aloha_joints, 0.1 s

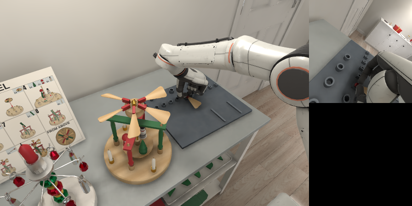R joints -3 33 83 -64 86 85, 686 -98 36, 0 0 -100, -3 -100 0, 0, tips 25 54 155, 27 77 157, 9 64 90, -14 60 80, -31 59 73. Torso joints 395. Base. Camera 188 417 644, 61 -40 -68, -55 -84 1
[-0.060, 0.568, 1.456, -1.118, 1.507, 1.486, 0.00, 0.025, 0.054, 0.155, 0.027, 0.077, 0.157, 0.009, 0.064, 0.090, -0.014, 0.060, 0.080, -0.031, 0.059, 0.073, 0.395, 0.000, 0.000, 0.000]

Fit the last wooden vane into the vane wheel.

[-0.060, 0.555, 1.446, -1.123, 1.530, 1.463, 0.00, 0.026, 0.062, 0.150, 0.028, 0.068, 0.153, 0.009, 0.064, 0.090, -0.015, 0.061, 0.080, -0.031, 0.059, 0.073, 0.395, 0.000, 0.000, 0.000]
